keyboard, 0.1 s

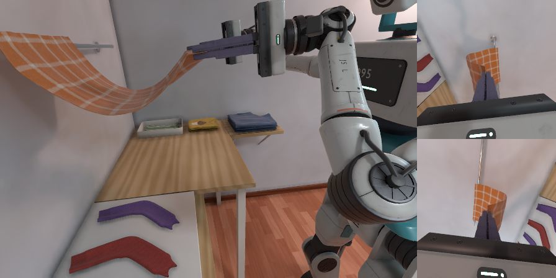R -55 12 739, -95 10 -29, 10 99 2, 2. L -20 12 472, -99 10 5, -10 -100 -1, 2. Base. Camera 1322, -2 40 92, 100 6 0

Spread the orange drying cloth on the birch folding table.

R> x2 L> x2 B 1 0 0.0
